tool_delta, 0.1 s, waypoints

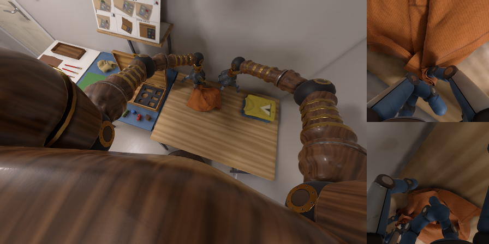R 323 853 650, -5 99 16, -38 13 -92, 40, tips 0 -42 179, 140 0 161, 0 17 179, 26 0 113. L 120 907 695, 8 100 -3, -32 0 -95, 2, tips 0 8 177, -26 0 114, 1 -14 180, -141 0 161. Base. Head 18 69. Camera 933, 0 93 36, 100 0 0

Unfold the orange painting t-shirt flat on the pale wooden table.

R495516483501502509501t500500500i500500500m500499501r500500501 L500500500500500500498t500493496i500500501m499511495r500500500 B500500500 E500495
